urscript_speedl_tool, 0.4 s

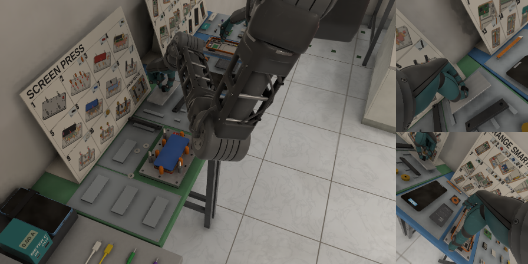R 160 710 1111, 0 100 0, -98 0 21, 96, tips 15 -12 123, 21 106 124, 4 106 125, -13 107 122. L -99 751 899, 0 100 0, 84 0 -54, 4, tips 15 -32 124, 16 -58 126, 7 -43 66, -10 -41 58. Base. Camera 801, 1 73 68, 100 -2 0

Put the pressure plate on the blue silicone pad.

speedl(in_tool([0.000, 0.000, 0.000, 0.00, 0.00, 0.00]), a=5) # right
rq_move(0) # right
set_thumb([0.000, 0.000, 0.000]) # right
set_index([0.000, 0.000, 0.000]) # right
set_middle([0.000, 0.000, 0.000]) # right
set_ring([0.000, 0.000, 0.000]) # right
speedl(in_tool([-0.132, 0.119, -0.051, 0.01, 0.00, -0.05]), a=5) # left
rq_move(254) # left
set_thumb([0.000, 0.000, 0.000]) # left
set_index([0.000, 0.000, 0.000]) # left
set_middle([0.000, -0.003, -0.003]) # left
set_ring([0.000, 0.000, 0.000]) # left
set_base([0.000, 0.000, 0.000])
